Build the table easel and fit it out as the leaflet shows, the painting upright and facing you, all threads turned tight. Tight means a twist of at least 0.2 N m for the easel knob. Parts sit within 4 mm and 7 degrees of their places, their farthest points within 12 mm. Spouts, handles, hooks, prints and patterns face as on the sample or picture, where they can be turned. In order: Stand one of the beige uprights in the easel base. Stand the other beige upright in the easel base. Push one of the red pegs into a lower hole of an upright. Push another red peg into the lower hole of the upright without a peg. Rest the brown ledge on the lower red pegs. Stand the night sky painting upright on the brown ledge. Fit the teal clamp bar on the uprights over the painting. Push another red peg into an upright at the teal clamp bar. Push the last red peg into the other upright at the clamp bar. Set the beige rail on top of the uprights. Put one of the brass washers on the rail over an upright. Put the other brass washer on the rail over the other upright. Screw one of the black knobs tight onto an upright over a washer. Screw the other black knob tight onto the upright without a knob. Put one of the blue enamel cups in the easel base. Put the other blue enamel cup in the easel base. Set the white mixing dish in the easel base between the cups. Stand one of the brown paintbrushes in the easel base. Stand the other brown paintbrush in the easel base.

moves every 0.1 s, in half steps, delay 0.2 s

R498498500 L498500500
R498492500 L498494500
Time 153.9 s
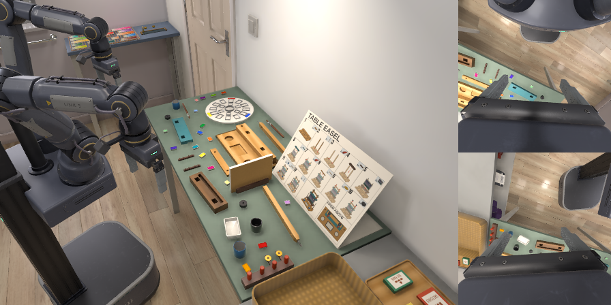C539 R446652410500600500424500566110e369593425 L383655542500600500424500565110e307581553

R498478500e500482500 L498480500e500482500
R498462500e500464500 L498462500e500464500
R496454501e500456500 L498454502e500456500
R496454503e500458500 L496454503e500458500
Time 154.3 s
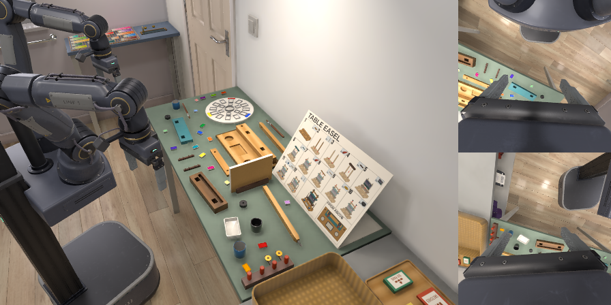C539 R446647410500600500424500566110e369589425 L383650542500600500424500565110e307577553

R498458502e500458500 L496458501e500458500
R498472500e500464500 L498472500e502464500
hold
hold
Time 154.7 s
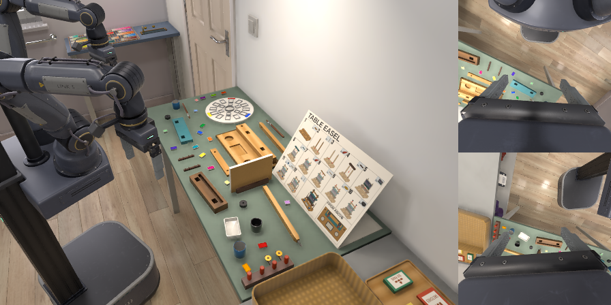C539 R446640410500600500424500566110e369582425 L383642542500600500424500565110e307570553

hold
hold
hold
B502500498
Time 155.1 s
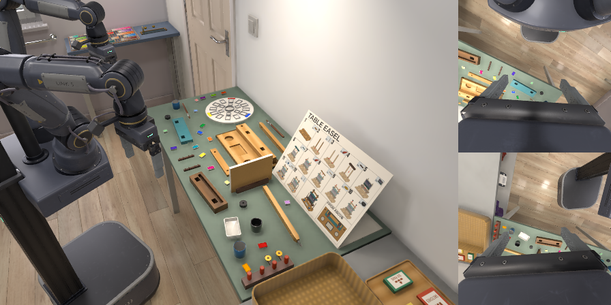C539 R446639410500600500424500566110e369580425 L383642542500600500424500565110e307568553

B509500492
B521500481
B534500470
B546499461
B555498453
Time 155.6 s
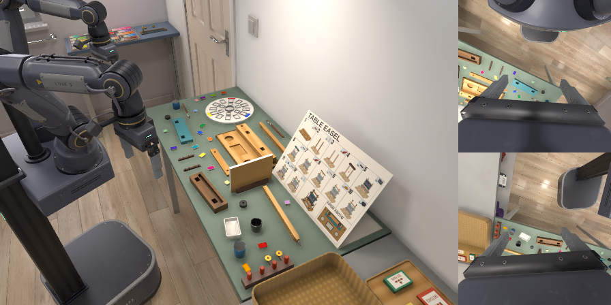C539 R446639409500600500427500568110e370580429 L388642543500600500427500568110e315568560

B560498447
B564498443
B566498442
B563498445
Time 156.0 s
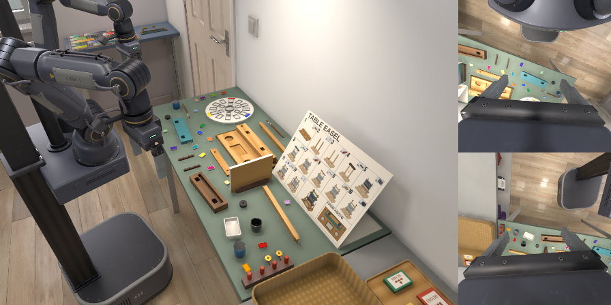C539 R449639410500600500437500578110e378580440 L412642551500600500437500578110e343568578

B560498448
B552498454
B542499464
B532499472
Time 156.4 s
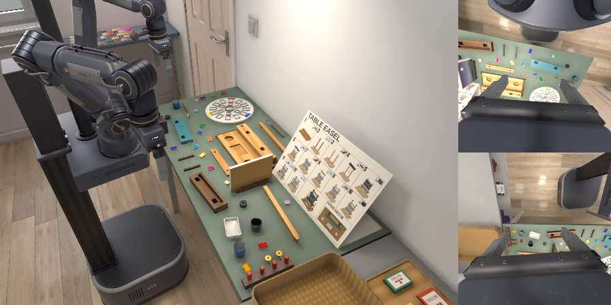C539 R454639410500600500451500587110e387580450 L439642556500600500451500587110e374568592

B519500483
hold
hold
hold
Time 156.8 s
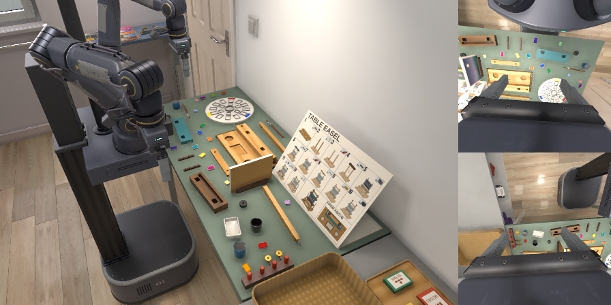C539 R455639409500600500457500590110e390580454 L451642555500600500457500590110e385568596

hold
hold
hold
hold
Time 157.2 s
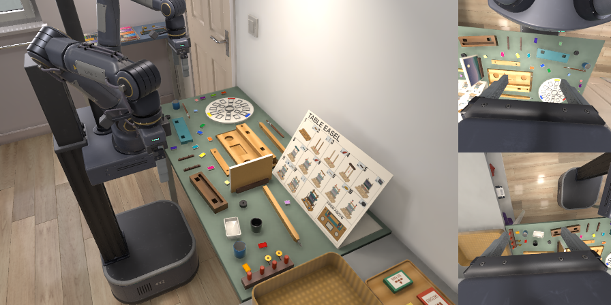C539 R455639409500600500457500590110e390580454 L450642555500600500457500590110e385568596

hold
hold
R509498515496504499460
R519498529492510499460
R535498549484518499460
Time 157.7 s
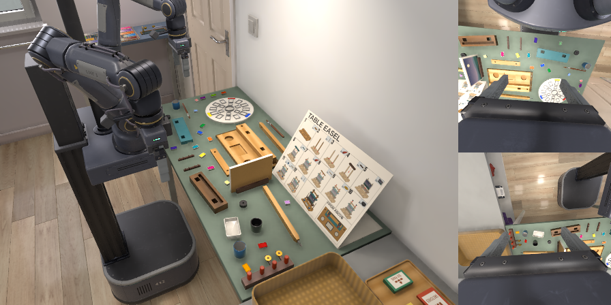C539 R455639409500600500457500590110e390580454 L451642555500600500457500590110e385568596

R547500565479526497460
R562504581475534496460
R573510585473540496460
R584524579475544496500
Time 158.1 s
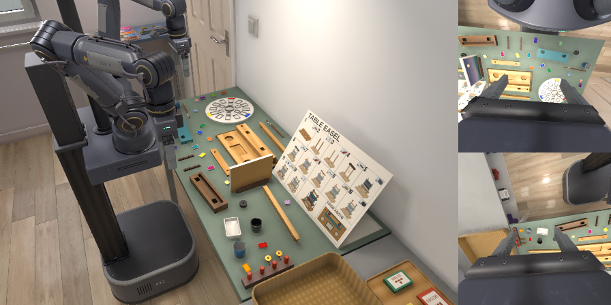C539 R463639421500599487472513595070e392576461 L450642555500600500457500590110e385568596

R590542566481548493500
R590564540490550491500
R588578516499550492500
R585588498505550493500
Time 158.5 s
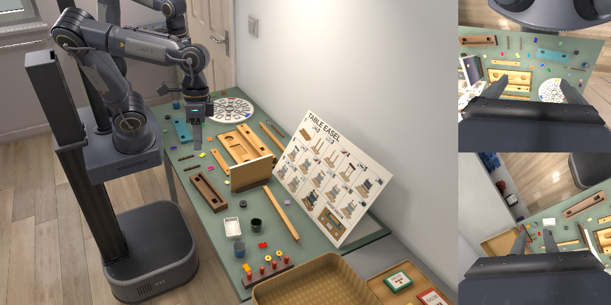C539 R482646436496596471505529595034e412571466 L451642555500600500457500590110e385568596

R584592490511548492500
R583592486515546491500
R583590486517546493500
R583592488519546495500
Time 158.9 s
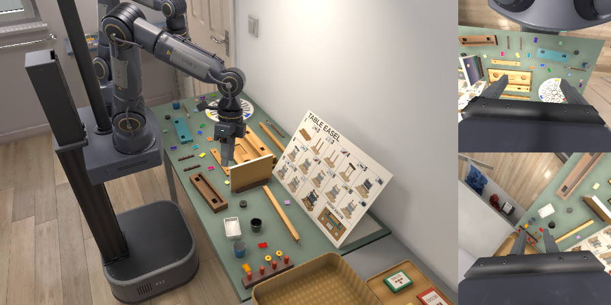C539 R498663437491597476535526590034e436573472 L451642555500600500457500590110e385568596

R585592490522546496500
R585590490522546496500
R587590489522546498500
R585588488522544498500
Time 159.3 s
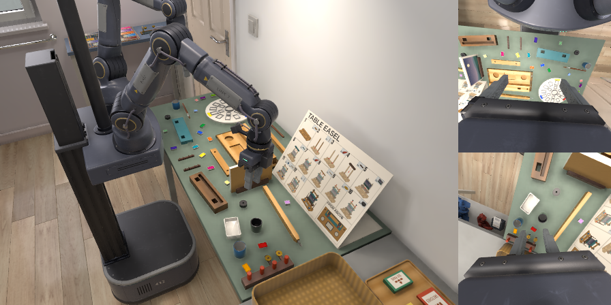C539 R516684435488599493564513576034e463588472 L451642555500600500457500590110e385568596

R584588490522544498500
R575576489518540499500
R563560491514532500500
R542538495510520498500
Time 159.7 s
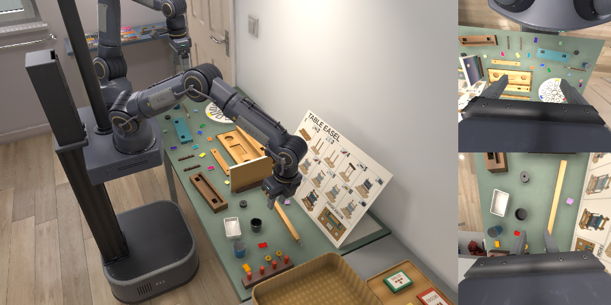C539 R535704433488598513585504552034e481614464 L451642555500600500457500590110e385568596

R522520498506512499500
R512506498504506497500
R506502499502504498500
R502500500
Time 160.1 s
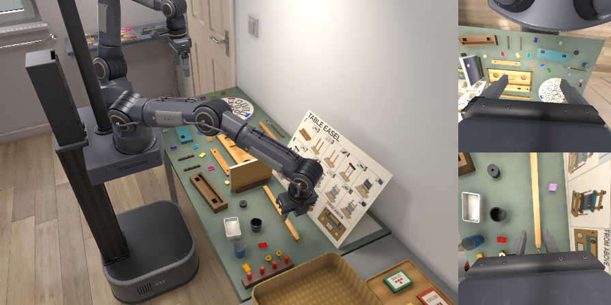C539 R545714432490597524593501536034e486637458 L451642555500600500457500590110e385568596

R498498502500500500500
hold
hold
hold
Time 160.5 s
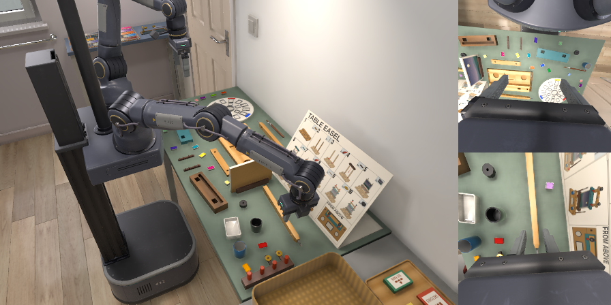C539 R546715432491597524594500535034e486638457 L451642555500600500457500590110e385568596

hold
R496496501
R494494501
hold
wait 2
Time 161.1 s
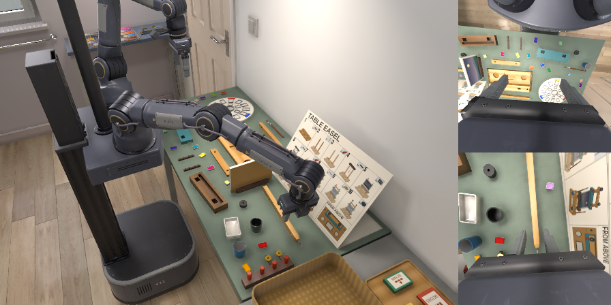C539 R545714432491597524594500535034e486637457 L451642555500600500457500590110e385568596

R498510502
R499524504
R497540505
R497548505
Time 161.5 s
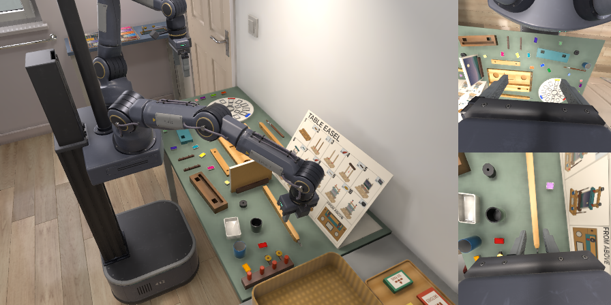C539 R545716432491597524594500535034e486638457 L451642555500600500457500590110e385568596

R497550505
R497540505
R494528503
R494534503500500500466
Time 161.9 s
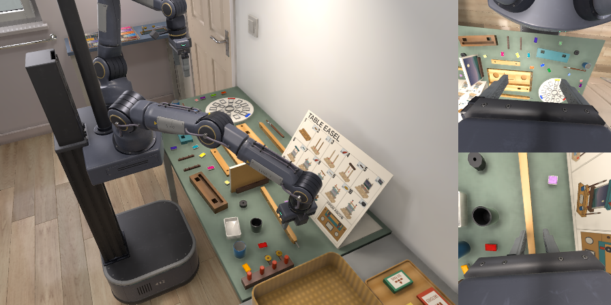C539 R545725433491597524594500535035e487645457 L451642555500600500457500590110e385568596

R494536503
R500512502
hold
hold
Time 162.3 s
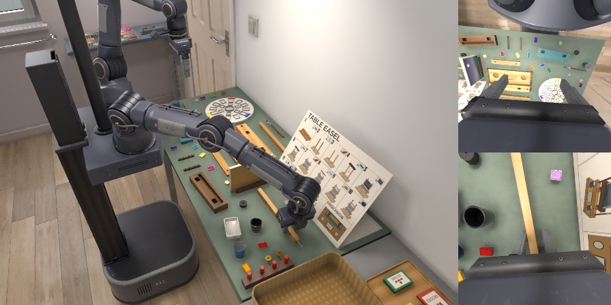C539 R545730433490597524594501535018e487648457 L451642555500600500457500590110e385568596

hold
hold
hold
R496480503
R494462501502498500500
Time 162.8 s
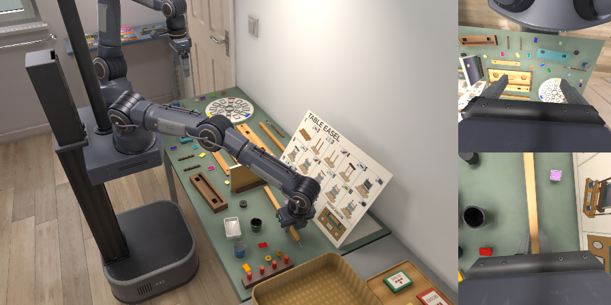C539 R545730433491597524594500535015e487648457 L451642555500600500457500590110e385568596

R483448495508486497500
R468446491513474492500
R455448485520460487500
R446452483524450484500
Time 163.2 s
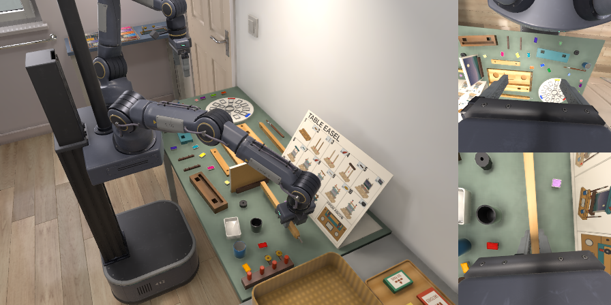C539 R543723432491596526591497541015e486642457 L451642555500600500457500590110e385568596

R442456479525446482500
R442456481527446479500
R440456482527446479500
R441456488527448477500
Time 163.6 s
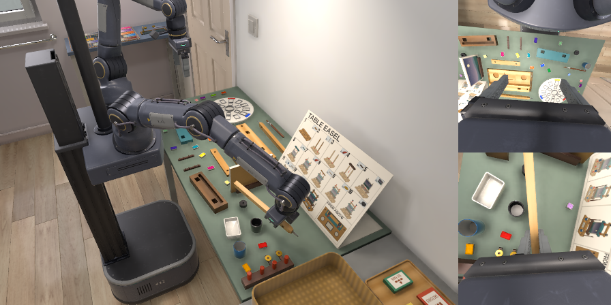C539 R533713428491592539569478568015e480632450 L451642555500600500457500590110e385568596

R444452503526448475500
R443444522528448473500
R445436550528450473500
R445430574528450471500
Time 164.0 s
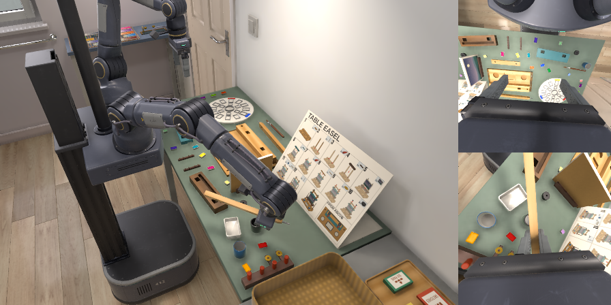C539 R520702428488583554529451582015e472623443 L451642555500600500457500590110e385568596

R448428588528452471500
R449426594529454469500
R451426593529456469500
R447424598529454467500
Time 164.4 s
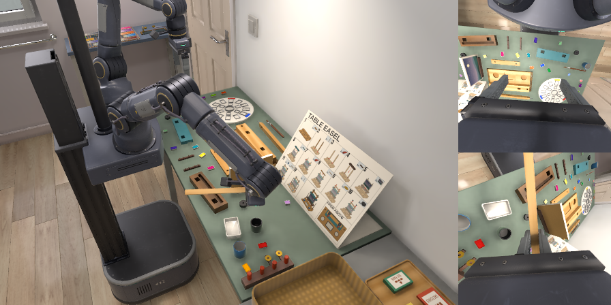C539 R510690442485575564493434575015e465609445 L451642556500600500457500590110e385568596

R447426596531456466500
R449426594531458464500
R457428592531460464500
R465432597532460462500
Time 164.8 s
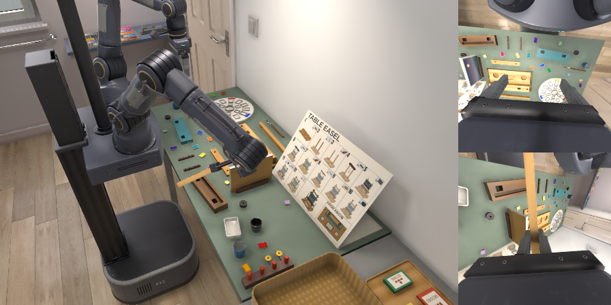C539 R498672465479563575450427547015e452591451 L451642555500600500457500590110e385568596

R490448601532464462500
R517460605534464462500
R544476606534466462500
R565486609534468462500
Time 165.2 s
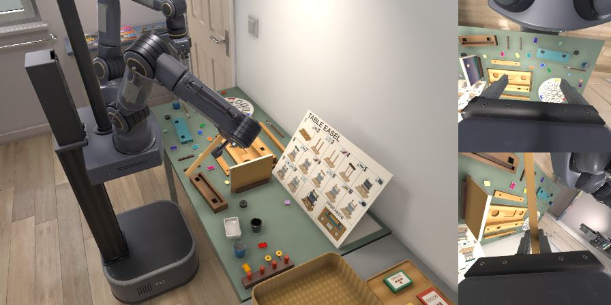C539 R495662483474553581425436517015e448586454 L451642555500600500457500590110e385568596

R575492607532472462500
R577494609534472462500
R575494607534474462500
R572496604532478462500
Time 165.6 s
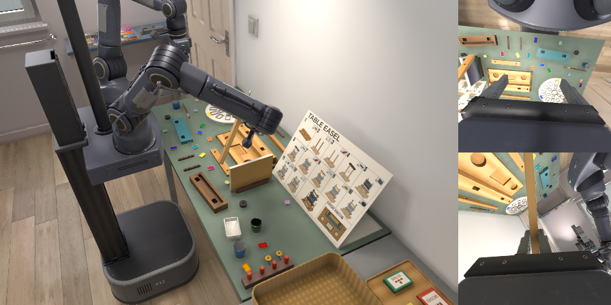C539 R510659509465538586409464479015e463597455 L451642555500600500457500590110e385568596

R566498594531480464500
R556502578526484471500
R537516553517490481500
R519532529511494490500e532540523
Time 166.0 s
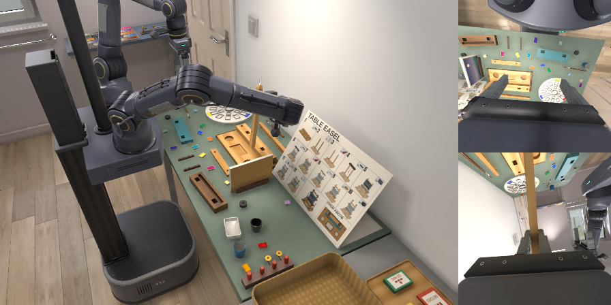C539 R524659528459528587409494459015e478612460 L451642555500600500457500590110e385568596

R506532511e518526513
R501526504500500498500
R498516500
R496510501
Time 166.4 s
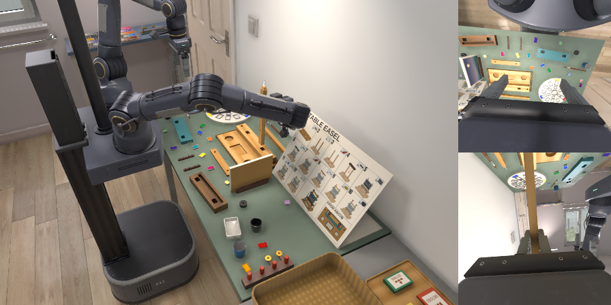C539 R527665532458525587410500457015e482618463 L451642555500600500457500590110e385568596

hold
R498500500
hold
hold
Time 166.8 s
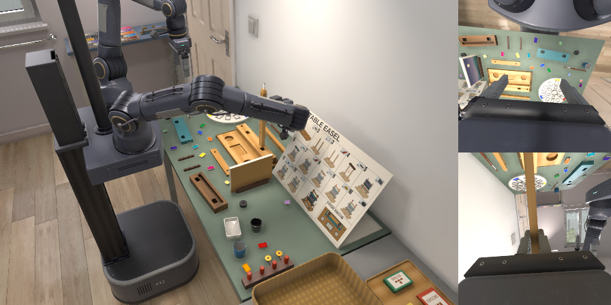C539 R527667532458526587410500457015e483618463 L451642555500600500457500590110e385568596

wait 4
R498500500
R498504500
R498508500502500500500
R498510500
R498510500
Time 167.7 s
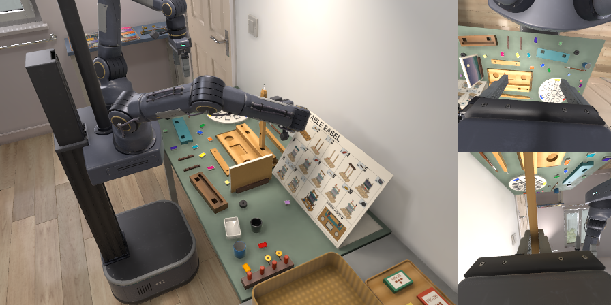C539 R528668532458526587410500457015e483619463 L451642555500600500457500590110e385568596

R498510500
R498510500
R496510501
R496510501
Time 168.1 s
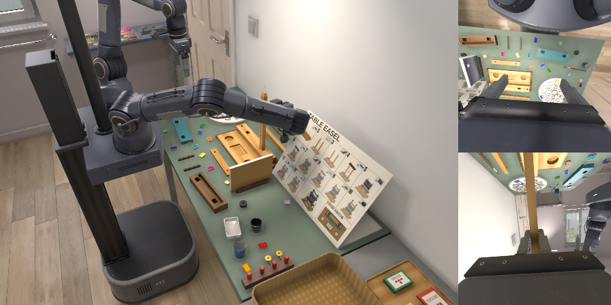C539 R528670532458525587410500457015e484621463 L451642555500600500457500590110e385568596

R496514503
R496518503
R496518503
R496518501
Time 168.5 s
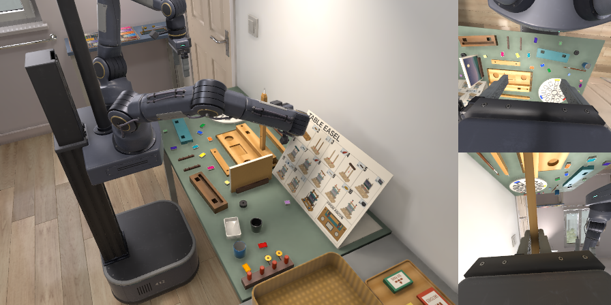C539 R528672532458525587410501457015e484622463 L451642555500600500457500590110e385568596

R496520503
R496520503
R496520503
R496520503500500500500
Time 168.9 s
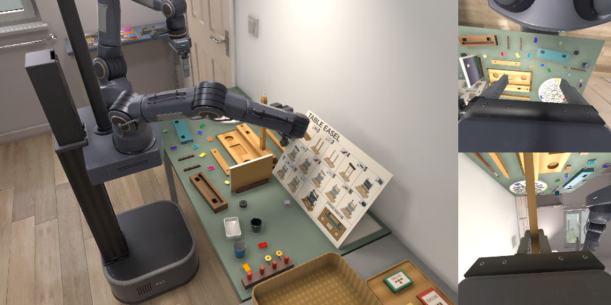C539 R528674532458525587410501457015e485623463 L451642555500600500457500590110e385568596

R496518501
R496518501
R496520503
R496520503
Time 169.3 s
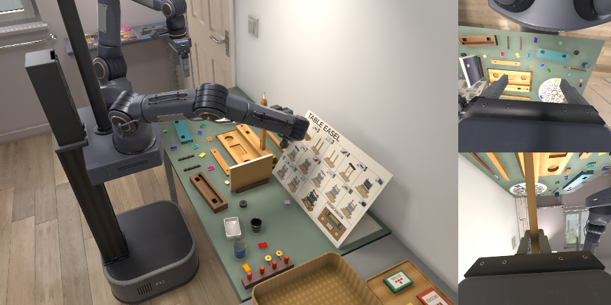C539 R528676532458525587410501457015e485625463 L451642555500600500457500590110e385568596

R496520503
R496518503
R496518503
R496520503
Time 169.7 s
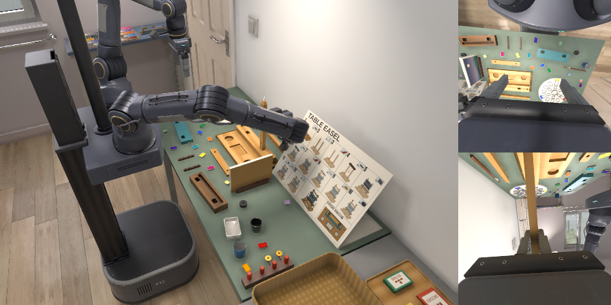C539 R528679532458525587410501457015e486626463 L451642555500600500457500590110e385568596

R496520501
R496524503
R496530503
R496534503
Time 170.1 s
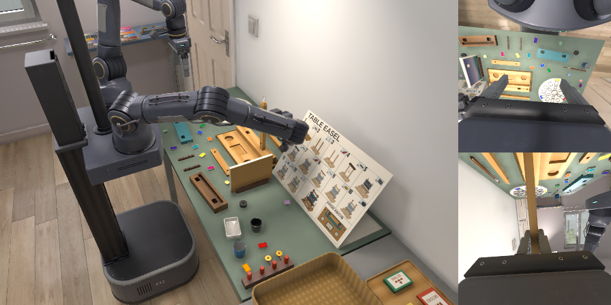C539 R528680532458525587410501457015e486627463 L450642555500600500457500590110e385568596

R498500502
hold
hold
hold
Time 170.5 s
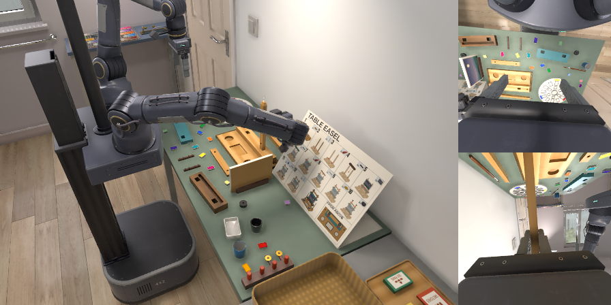C539 R528680532458524587410500457015e486628463 L451642556500600500457500590110e385568596

hold
hold
R496500501498500498516
hold
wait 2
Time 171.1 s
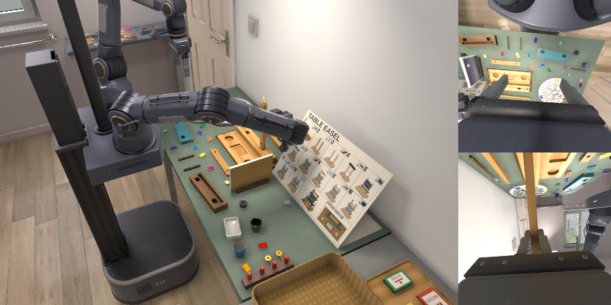C539 R528680532458525587410501457015e486627463 L451642555500600500457500590110e385568596

hold
hold
hold
R498498500
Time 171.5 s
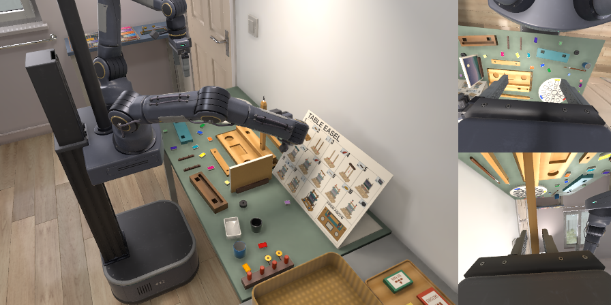C539 R528680532458525587410501457031e486627463 L451642555500600500457500590110e385568596

hold
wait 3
R504494485 L490502516
R511490470500500500503 L484504535
R519484454 L476504563
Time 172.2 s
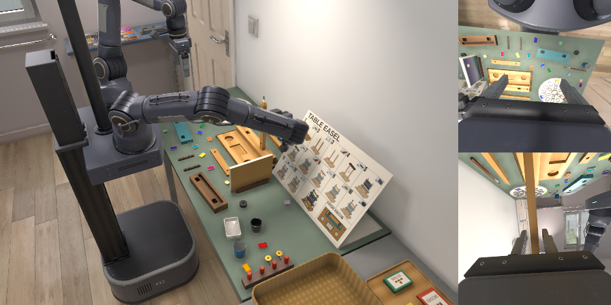C539 R528680532458525587410501457031e486627463 L451642555500600500457500590110e385568596

R522478450500502500500 L469506582
R523464458498514498500 L460510602
R524448472496528499500 L455512617
R517424495492544499500 L450510624
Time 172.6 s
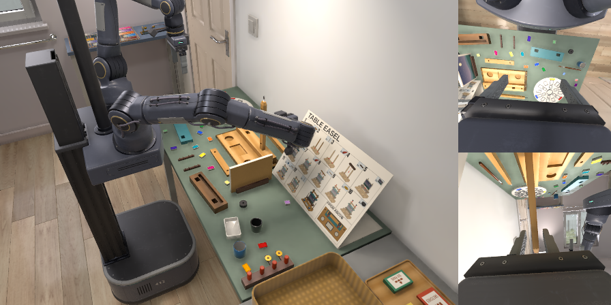C539 R532677523459526587410500457034e486629462 L446643567500600500457500590110e378568602

R514412512490556500500 L452510624
R514408522490562500500 L452512624
R516412526490564500500 L452512626
R515426532490564502500 L454512623
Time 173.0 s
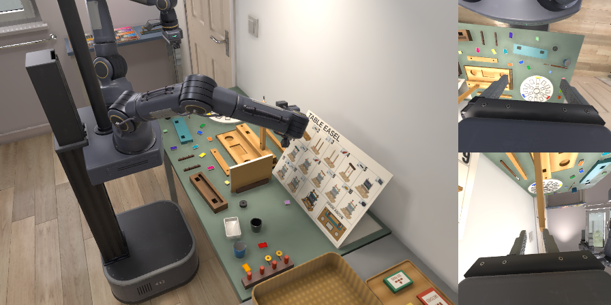C539 R537663521486530594401499485034e475611456 L437646592500600500457500590110e362570611

R517440542490564502500 L454512623
R517456554490562504500 L454512623
R518468562491562506500 L457510621
R518482570491564506500 L461510608
